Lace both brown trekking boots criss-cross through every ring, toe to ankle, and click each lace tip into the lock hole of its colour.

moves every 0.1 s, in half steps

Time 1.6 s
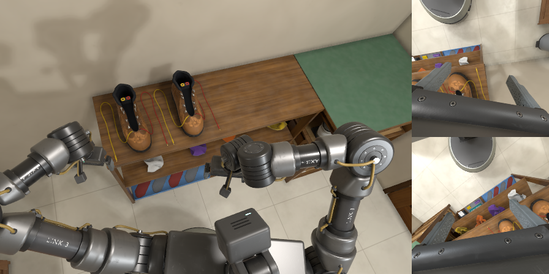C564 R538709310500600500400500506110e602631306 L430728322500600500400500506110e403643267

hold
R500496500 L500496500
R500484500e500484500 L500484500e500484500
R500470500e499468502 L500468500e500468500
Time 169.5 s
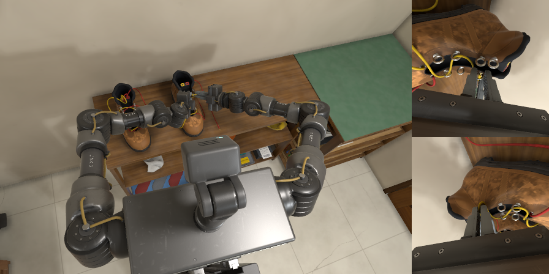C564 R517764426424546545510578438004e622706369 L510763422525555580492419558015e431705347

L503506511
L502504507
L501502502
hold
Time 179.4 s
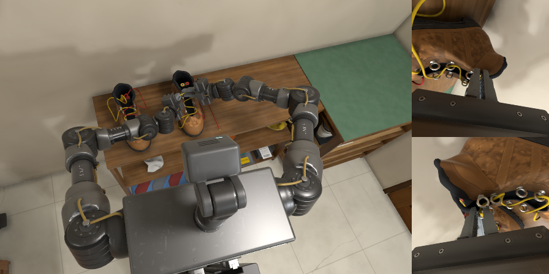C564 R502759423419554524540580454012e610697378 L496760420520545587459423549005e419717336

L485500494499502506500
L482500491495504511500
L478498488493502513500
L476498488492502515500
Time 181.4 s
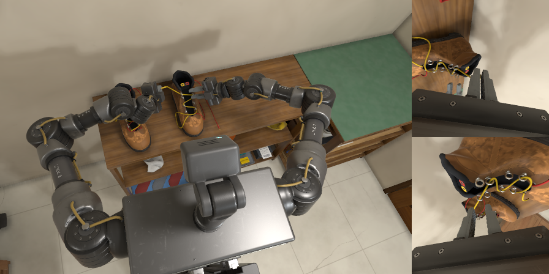C564 R511750417419555518540576448020e620692375 L477731410518556581478422559005e402700335

R516478510478498505500 L491402494493502504500e508406535
R518476513476498504500 L485398492e500386525
R518476511474498504500 L480398489495502503500e489366510
R516474510474498504500 L478398488495502503500e486352497
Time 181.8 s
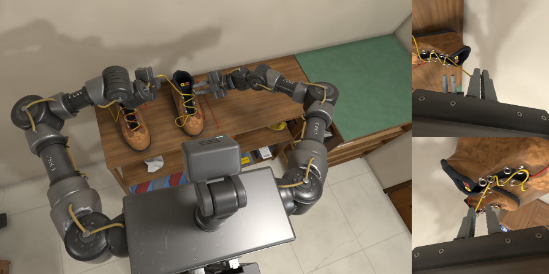C564 R515745420417555507538566435020e620688376 L474710408518559579481424562005e402677339

R516472510474498504500 L477398486495502503500e490352483
R518474511474496504500 L477400486497502503500e490372473
R520474511474496504500 L479400487497502503500e492386465
R518472513474498504500 L480398489e495398462
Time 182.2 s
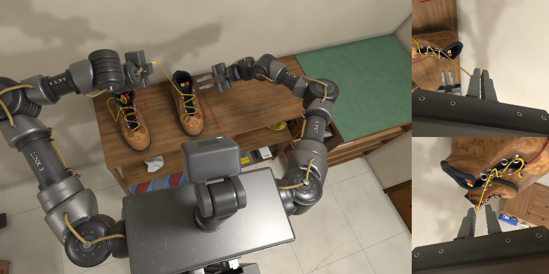C564 R518740422415553497538556426020e619685377 L470691405518561577483425564005e400649334

R518474513474498504500 L478398488498502501500e495414460
R518474513474498504500 L479400487495502503500e498416456
R516474512477498503500 L478404488e502426459
R511484507485498501500 L487438493e500456473
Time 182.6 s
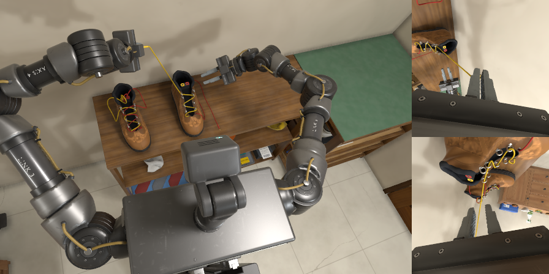C564 R522734425414549486537542417020e616683378 L465670403517563575485426566005e399631325

L497480497500500500500
L500498502
hold
hold
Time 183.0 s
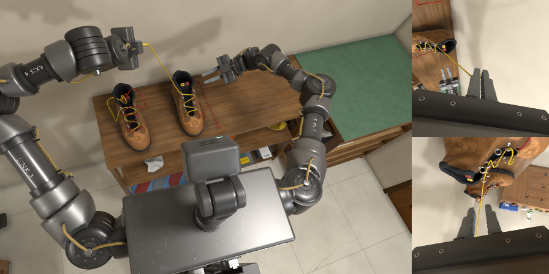C564 R522734425414549484538540416020e615682379 L465667403517564575485426566005e399629324

hold
L499498498
L497494497
L495490497
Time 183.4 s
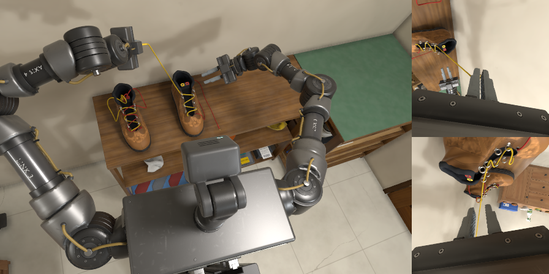C564 R522734425414549484538540417020e615682379 L465667403517563575485426566005e399629324

L495488497
L495488497
L495488497
L497490497
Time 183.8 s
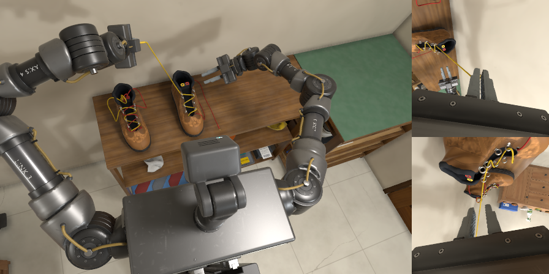C564 R522734425414549484538540417020e615682379 L463664402517563575485426566005e398628323

L497490497
L495490497
L495488497
L497488497
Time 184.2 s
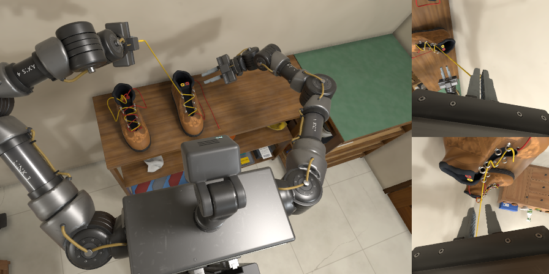C564 R522734425414549484538540417020e615682379 L463662402517564575485426566005e398627322

L497492497
hold
hold
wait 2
R483492496496500501500 L506530508497504487500
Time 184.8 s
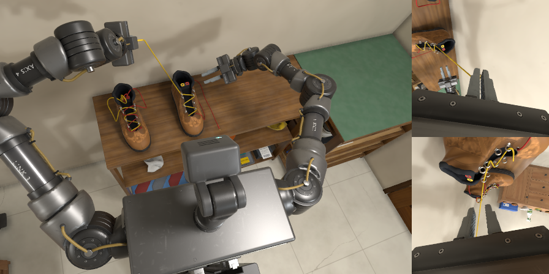C564 R522734425414549484538540417020e615682379 L462661402517564575485426566005e398627321

R466486496491500502500 L511560515492508473500
R456484495489498502500 L509576521490510465500
R455484497491498502500 L507576522493512463500
R458482496492500500500 L509574521492512465500
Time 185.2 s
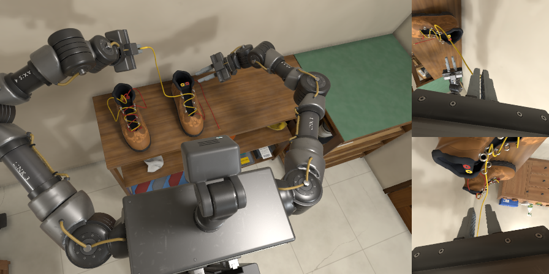C564 R514731424414546480538535414020e609682381 L465675405536562570474435571005e390643324

R460480494491500502500 L514572518492510465500
R460480494491500502500 L517570516492510465500e474584498
R462482495491500502500 L514570518492510465500
R460482496491498502500 L510570519492510465500
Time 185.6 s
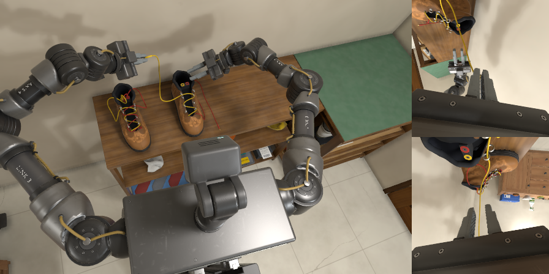C564 R507727423413545478538530413020e603682383 L467689409553556563466446577005e384662324

R456484493491498502500 L512572519492510465500
R456482495491500502500 L520574521490512467500
R458480494489500502500 L530580522488514466500
R458480496489498502500 L536580521489512469500
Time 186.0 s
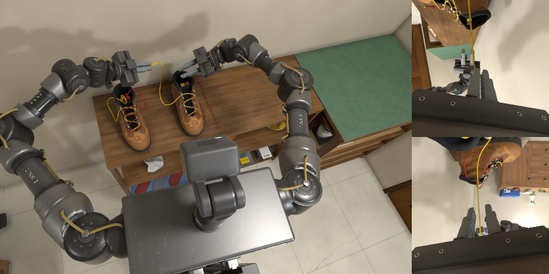C564 R497723422413541474538524411020e595682384 L472707414573543553461463584005e385680325

R456480495489498502500 L534582523489512469500
R454480495491500502500 L532578522489512469500
R458482494491500502500 L528574519489512470500
R474488496 L518544513492506482500
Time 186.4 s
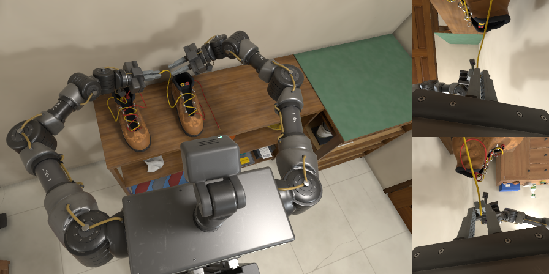C564 R487719421413538470539518410020e586681385 L478724419586529542462480590005e394697330

L507516504
R502498499500500500500
hold
hold
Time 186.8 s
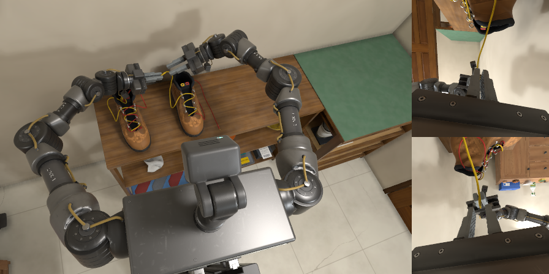C564 R486718421413538470539517409020e585681385 L480726419587527542462482591005e395699330

hold
R498500501
R498500501 L500500502
hold
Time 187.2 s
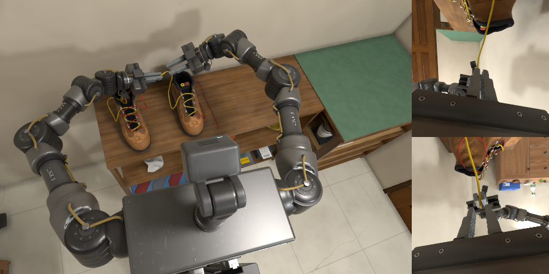C564 R486719421413538470539517409020e584681385 L479726419587527542462482591005e396699330

hold
hold
hold
hold
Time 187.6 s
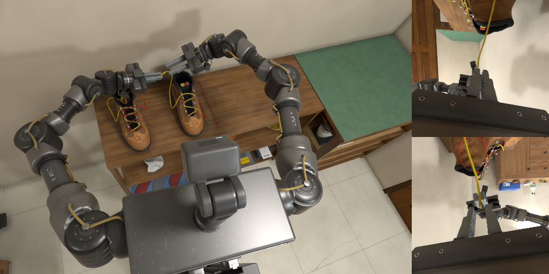C564 R486719421413538470539517409020e584681385 L479726420587527542462482591005e396699330

hold
hold
hold
R489508495
R477516492
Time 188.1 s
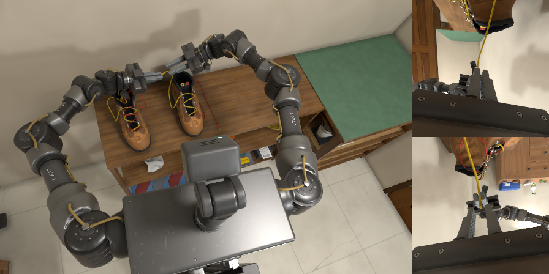C564 R485719421413538470539517409020e584681385 L479726420587527542462482591005e396699330

R475516492
R481510493
R489506495
hold
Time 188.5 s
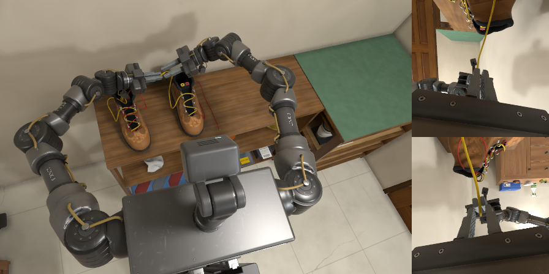C564 R481722419413538470539517409020e581683385 L479726420587527542462482591005e396699330

R500500500
R500500500500500500480
hold
hold
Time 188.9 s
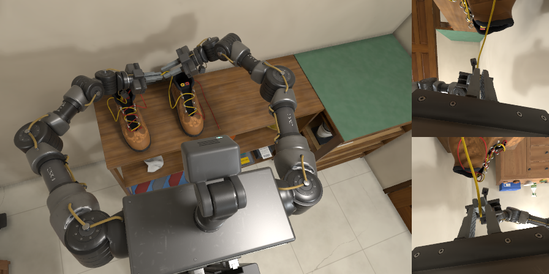C564 R481722419413538470539517409012e581683385 L479726420587527542462482591005e396699330

hold
hold
hold
L500498500500500500510
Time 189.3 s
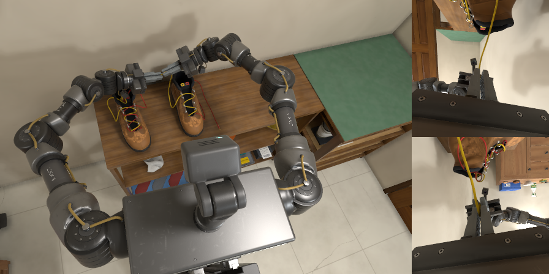C564 R481722419413538470539517409004e581683385 L479726420587527542462482591005e396699330

hold
hold
hold
L499502498
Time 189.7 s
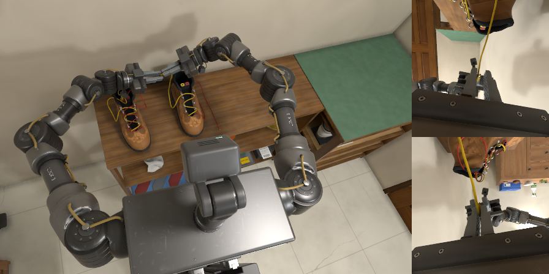C564 R481722419413538470539517409004e581683385 L479726420587527542462482591015e396699330

L487506495
R502500500500502498500 L477512492
R509508506498510489500 L481512495499500504500
R516514510497518479500 L492510500498500510500
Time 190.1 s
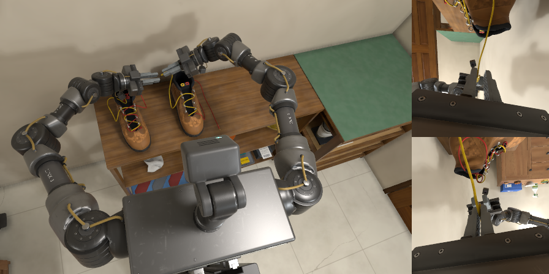C564 R481723420413541472537515408004e582683385 L476728419587528541462482591015e394699329

R524518512498520473500e524476502 L498506501497500514500
R526520512499520471500e518470502 L500506502496500516500e502470511
R526520513497522470500 L498506501497500514500
R522520512497522470500 L496506501495500513500
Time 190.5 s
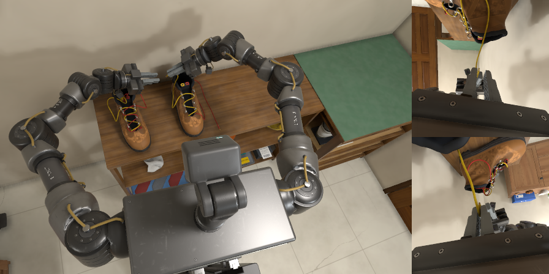C564 R487727423420557484524507403004e586678386 L475729419583537541464480591015e394694331

R522520512497522470500 L496508501495500513500
R523518514497520470500 L497506503497500514500
R523524514497520470500 L503506505496500516500
R523530514499522471500 L508502508495500519500
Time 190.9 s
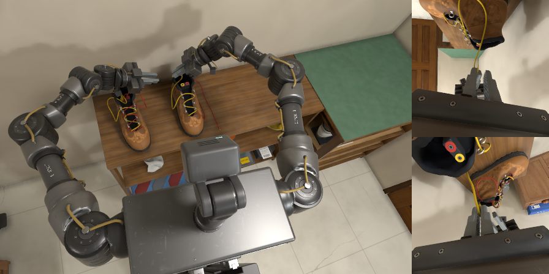C564 R491731425430572493512502401004e584673386 L475730420580545540466480592015e396689333

R521534513499522471500 L513502507493502519500
R523534516497522470500 L510502509493500519500
R521532515497522470500 L510504509495500521500
R521532513497520470500 L508502508495500521500
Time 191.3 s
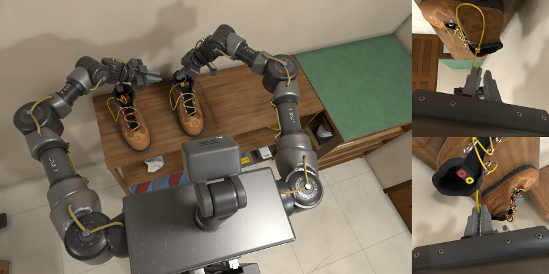C564 R496739429449586503493499400004e578670386 L477731422572559537469479593015e401682338

R522530512497520470500 L509502506493500519500
R522528512498520473500 L509502506494500517500
R515526508500514482500 L507500506497500514500
R505522503
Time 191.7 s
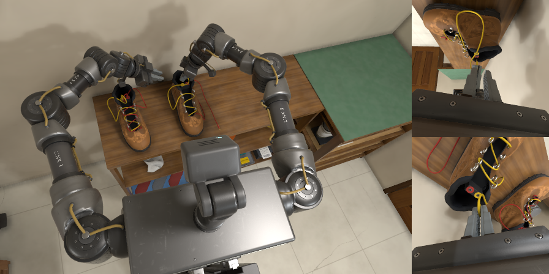C564 R500745431466594507480500402004e568669385 L479732423564569534472479594015e407677343

R500522500
R499520498
hold
hold
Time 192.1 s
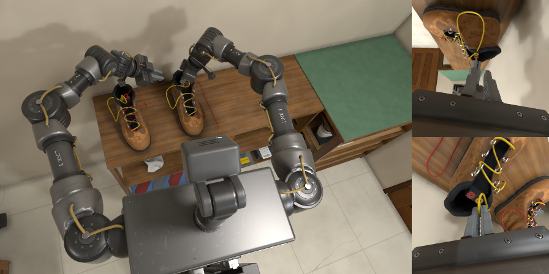C564 R500749431467594507480500402004e568671385 L479732423563570534472479594015e408676343

R500500500
L500500498
hold
R500502500
R502504499
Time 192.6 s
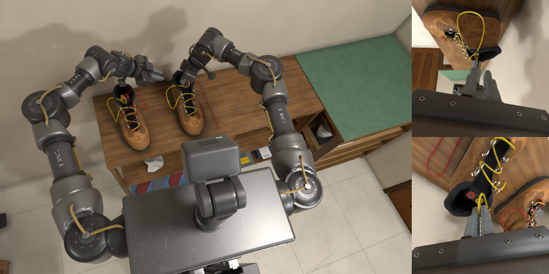C564 R500749431467594507480500402004e568672385 L479732423563570534472479594015e407676343

R502504499
R500504500
R500506500
R500508500
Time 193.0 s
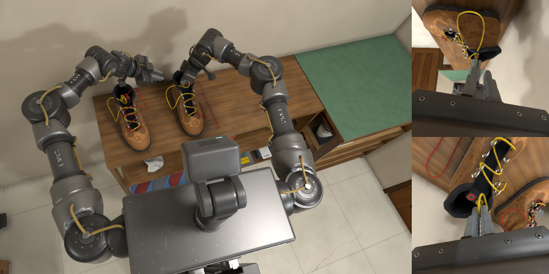C564 R500750431467594507480500402004e568672385 L479732423563570534472479594015e407676343

R500510500
R500512500
R500516500
R500520500498500500500
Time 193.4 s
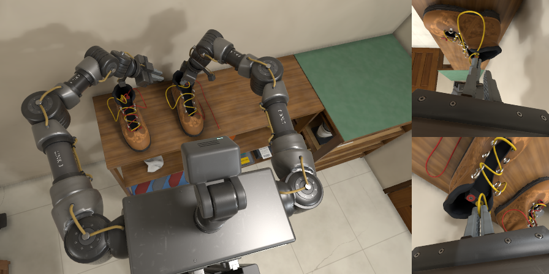C564 R500751431466594508480501402004e568673385 L479731423563569534472479594015e407676343

R500524500
R500528500
R500528500
R502528500
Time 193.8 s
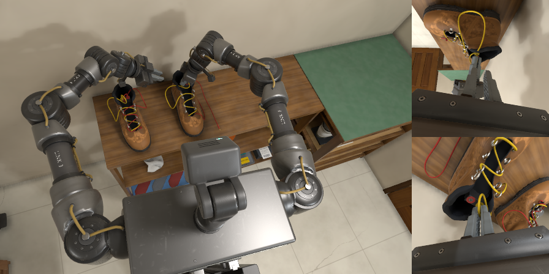C564 R500752431466594508480500402004e568674385 L479731423563569534472479594015e407676343

R500502502
hold
hold
R500502500
